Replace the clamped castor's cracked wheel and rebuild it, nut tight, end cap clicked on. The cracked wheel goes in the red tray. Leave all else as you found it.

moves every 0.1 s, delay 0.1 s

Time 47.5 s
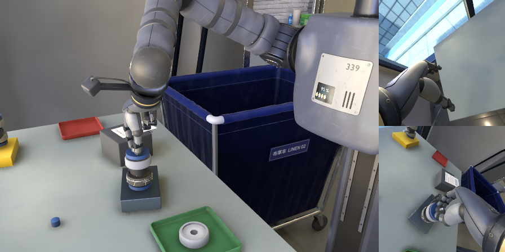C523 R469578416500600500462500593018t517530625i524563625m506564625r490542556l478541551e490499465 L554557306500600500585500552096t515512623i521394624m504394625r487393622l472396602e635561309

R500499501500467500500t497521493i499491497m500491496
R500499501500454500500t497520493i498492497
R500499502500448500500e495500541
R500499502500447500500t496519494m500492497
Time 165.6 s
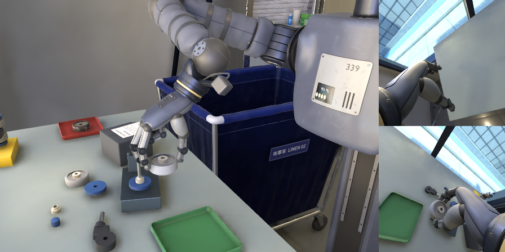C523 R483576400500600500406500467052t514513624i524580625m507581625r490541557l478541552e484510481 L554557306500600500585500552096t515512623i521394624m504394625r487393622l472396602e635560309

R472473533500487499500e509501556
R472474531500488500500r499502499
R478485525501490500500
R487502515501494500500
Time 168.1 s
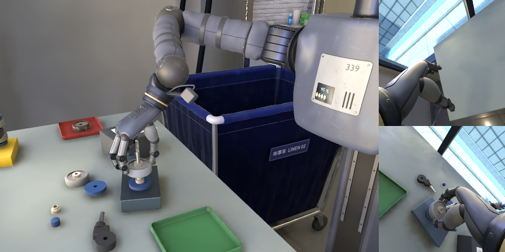C523 R469591416500600500415500447052t515513625i524580625m506580625r490543556l478542551e484523508 L554557306500600500585500552096t515512623i521394624m504394625r487393622l472396602e635560309

R500507500e499503499
R500506501
hold
hold
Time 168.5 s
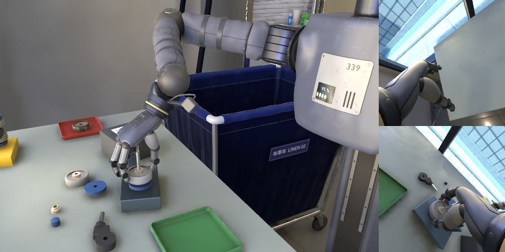C523 R469595416500600500415499447052t515513625i524580625m506580625r490543556l478542551e484524508 L554557306500600500585500552096t515512623i521394624m504394625r487393622l472396602e635560309

hold
hold
R499502500
R499499500
hold
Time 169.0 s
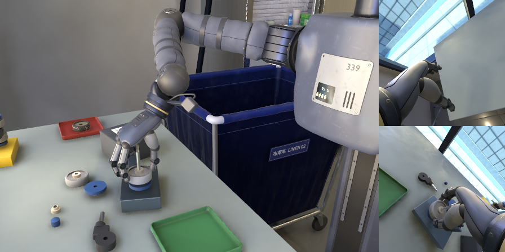C523 R469594416500600500415500447052t515512625i524580625m506580625r490543556l478542551e484524508 L554557306500600500585500552096t515512623i521394624m504394625r487393622l472396602e635560309

R500500499
R501500500t501516498i499493500m501494499
R502500500
R501500501
hold
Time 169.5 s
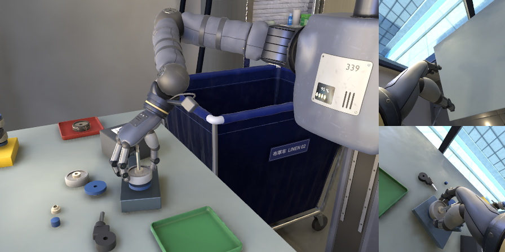C523 R469594416500600500415500447053t514513625i524580626m507581625r490543556l478542551e484524508 L554557306500600500585500552096t515512623i521394624m504394625r487393622l472396602e635560309

R500501502
R499501502
hold
R498501500
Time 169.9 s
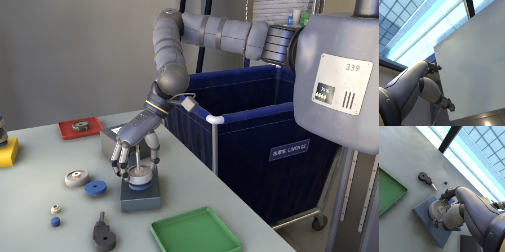C523 R469594417500600500415500447052t515513624i524581626m507581625r490543556l478542551e484524508 L554557306500600500585500552096t515512623i521394624m504394625r487393622l472396602e635560309

R498501499
R499501498
R500501498
R501501498
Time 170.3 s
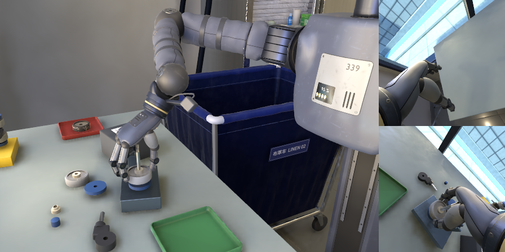C523 R469594416500600500415500447053t515513624i524580626m507580625r490543556l478542551e484524508 L554557306500600500585500552096t515512623i521394624m504394625r487393622l472396602e635560309

R501503499
R500504500
R500505501
hold
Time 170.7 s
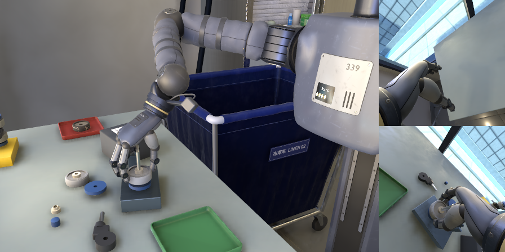C523 R469595416500600500415500447052t514513624i524580626m507580625r490543556l478542551e484524508 L554557306500600500585500552096t515512623i521394624m504394625r487393622l472396602e635560309

R500505501
hold
hold
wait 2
R499502500
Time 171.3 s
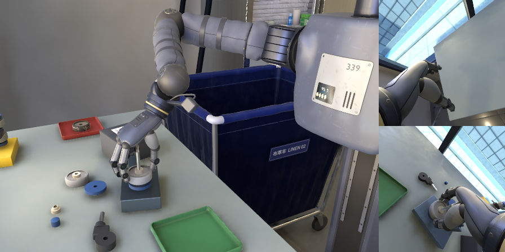C523 R469595416500600500415500447052t514513624i524580626m507580625r490543556l478542551e484524508 L554557306500600500585500552096t515512623i521394624m504394625r487393622l472396602e635560309

R498500499
R499500499
R501500499t503516498m499493499
hold
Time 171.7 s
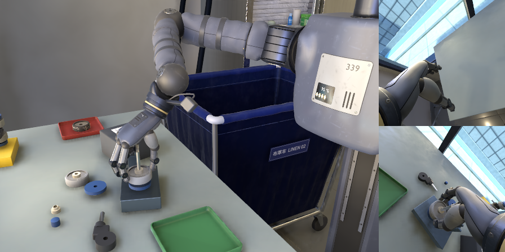C523 R469594416500600500415500447053t514513624i524580626m507580625r490543556l478542551e484524508 L554557306500600500585500552096t515512623i521394624m504394625r487393622l472396602e635560309

R502500500
R502500501
R501500502
R500500502
